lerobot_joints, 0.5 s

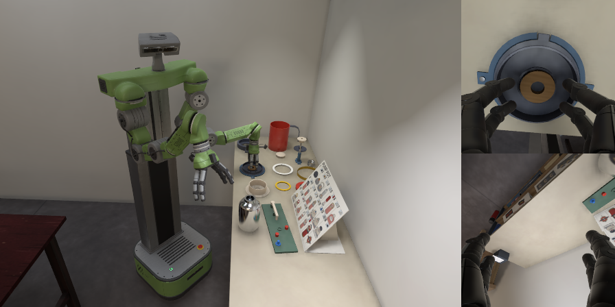R joints 3 22 80 36 118 150 25, 637 -225 433, 41 -2 -91, 0 100 -2, 126, tips 18 -74 147, 18 74 147, -18 74 147, -18 -74 147. L joints 63 -27 68 58 139 122 -148, 256 524 51, 2 -1 -100, 72 -69 2, 64, tips 19 41 146, 18 -40 146, -18 -40 146, -18 40 146. Torso joints 721. Base. Camera 1262 -855 1086, -57 65 -49, 74 67 2
{"right_j1.pos": 3.0, "right_j2.pos": 22.2, "right_j3.pos": 79.9, "right_j4.pos": 35.7, "right_j5.pos": 118.5, "right_j6.pos": 149.9, "right_j7.pos": 25.4, "right_grip.pos": 100, "right_thumb_x.pos": 18.4, "right_thumb_y.pos": -73.8, "right_thumb_z.pos": 146.7, "right_index_x.pos": 18.4, "right_index_y.pos": 73.7, "right_index_z.pos": 146.7, "right_middle_x.pos": -18.4, "right_middle_y.pos": 73.7, "right_middle_z.pos": 146.7, "right_ring_x.pos": -18.4, "right_ring_y.pos": -73.7, "right_ring_z.pos": 146.7, "left_j1.pos": 62.8, "left_j2.pos": -26.9, "left_j3.pos": 67.8, "left_j4.pos": 57.5, "left_j5.pos": 139.4, "left_j6.pos": 121.6, "left_j7.pos": -148.1, "left_grip.pos": 51, "left_thumb_x.pos": 18.7, "left_thumb_y.pos": 40.5, "left_thumb_z.pos": 146.4, "left_index_x.pos": 18.4, "left_index_y.pos": -39.6, "left_index_z.pos": 146.1, "left_middle_x.pos": -18.4, "left_middle_y.pos": -39.6, "left_middle_z.pos": 146.2, "left_ring_x.pos": -18.4, "left_ring_y.pos": 40.0, "left_ring_z.pos": 146.3, "t1.pos": 720.7, "forward.pos": 0.0, "left.pos": 0.0, "turn_left.pos": 0.0}

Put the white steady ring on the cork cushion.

{"right_j1.pos": 3.0, "right_j2.pos": 22.2, "right_j3.pos": 79.8, "right_j4.pos": 35.7, "right_j5.pos": 118.5, "right_j6.pos": 149.8, "right_j7.pos": 25.4, "right_grip.pos": 100, "right_thumb_x.pos": 18.4, "right_thumb_y.pos": -73.8, "right_thumb_z.pos": 146.7, "right_index_x.pos": 18.4, "right_index_y.pos": 73.6, "right_index_z.pos": 146.7, "right_middle_x.pos": -18.4, "right_middle_y.pos": 73.6, "right_middle_z.pos": 146.7, "right_ring_x.pos": -18.4, "right_ring_y.pos": -73.6, "right_ring_z.pos": 146.7, "left_j1.pos": 59.1, "left_j2.pos": -3.6, "left_j3.pos": 57.3, "left_j4.pos": 42.7, "left_j5.pos": 140.5, "left_j6.pos": 118.8, "left_j7.pos": -143.0, "left_grip.pos": 96, "left_thumb_x.pos": 18.8, "left_thumb_y.pos": 70.8, "left_thumb_z.pos": 146.1, "left_index_x.pos": 18.4, "left_index_y.pos": -72.7, "left_index_z.pos": 146.0, "left_middle_x.pos": -18.4, "left_middle_y.pos": -72.6, "left_middle_z.pos": 146.1, "left_ring_x.pos": -18.4, "left_ring_y.pos": 72.8, "left_ring_z.pos": 146.2, "t1.pos": 720.7, "forward.pos": -0.1, "left.pos": -0.2, "turn_left.pos": 0.0}
